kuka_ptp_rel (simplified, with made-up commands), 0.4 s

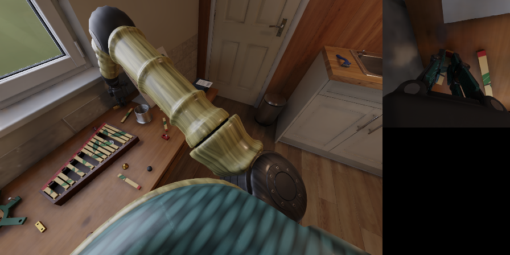R joints 114 0 -5 64 5 -39 92, 994 -264 771, 19 -3 -98, -97 11 -19, 16. Torso joints 549. Base. Head -46 49. Camera 105 -56 1394, 46 -47 -76, -72 -70 0

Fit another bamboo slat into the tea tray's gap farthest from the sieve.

PTP_REL {A1 7.32, A2 -2.07, A3 2.02, A4 7.94, A5 -1.98, A6 -0.43, A7 -5.35}
GRIP(9.2)
